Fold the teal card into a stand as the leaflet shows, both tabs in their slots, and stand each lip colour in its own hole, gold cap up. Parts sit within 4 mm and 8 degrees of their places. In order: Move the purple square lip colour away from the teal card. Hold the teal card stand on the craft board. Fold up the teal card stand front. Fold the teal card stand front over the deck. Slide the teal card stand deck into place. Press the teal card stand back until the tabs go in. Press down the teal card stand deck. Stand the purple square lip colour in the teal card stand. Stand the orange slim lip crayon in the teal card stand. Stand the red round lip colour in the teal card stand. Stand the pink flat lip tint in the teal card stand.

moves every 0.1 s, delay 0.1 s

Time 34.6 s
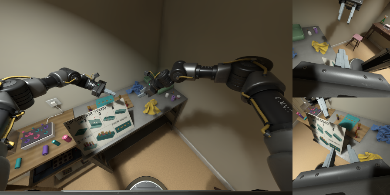C546 R488618370432571519527500596038e588551326 L447621372588546490489500401000e379563312

B540503562
L500499499 B537503555
B532502548
R502499499 L502499499 B527502541
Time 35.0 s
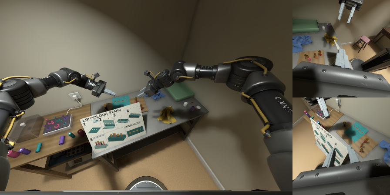C546 R489618370432571519527500596038e588551326 L447621372588546490489500401000e380563312

B522502533
B518501526
B513501518
R503499499 L503499499 B508501511
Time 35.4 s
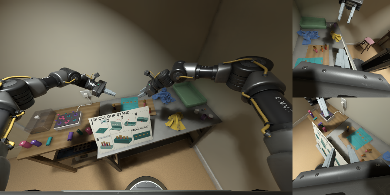C546 R489618370432571519527500596038e589551326 L447621372588546490489500401000e380563313

hold
hold
hold
hold
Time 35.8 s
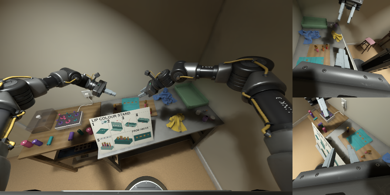C546 R489618371432571519528500596038e588551326 L447621373588546490489500401000e380563313

hold
hold
hold
hold
